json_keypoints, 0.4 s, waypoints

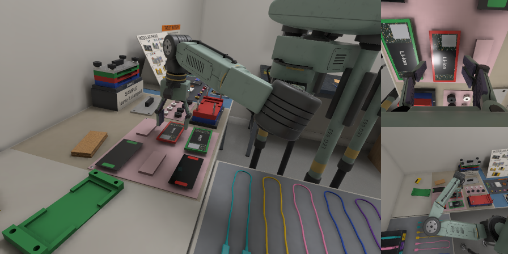R 580 -133 48, 0 0 -100, 74 -67 0, 80. Base. Camera 867 466 381, -45 -76 -46, -88 47 9
{"arm": {"points": [580.1, -132.8, 167.7, 543.3, -99.7, 47.5, 617.2, -166.9, 47.8]}, "base": [0.0, 0.0, 0.000]}

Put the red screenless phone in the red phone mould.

{"arm": {"points": [580.5, -133.1, 145.6, 543.9, -100.0, 25.4, 617.7, -167.2, 25.8]}, "base": [0.0, -0.1, 0.000]}
